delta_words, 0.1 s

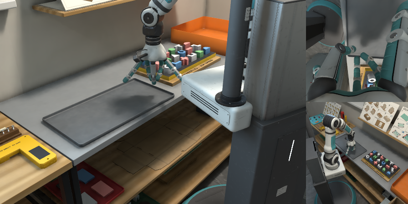R -4 531 1152, 1 100 0, 5 0 100, 19, tips 0 -18 147, 111 -36 131, 10 15 147, -10 14 146, -113 -37 129. Base. Camera 1410, -1 48 88, 100 2 0

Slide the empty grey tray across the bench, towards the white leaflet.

R left 26 down 1 near 44 ccw 16 close 1t500500500i503499497m499499500r500500500l499500499 B500500500
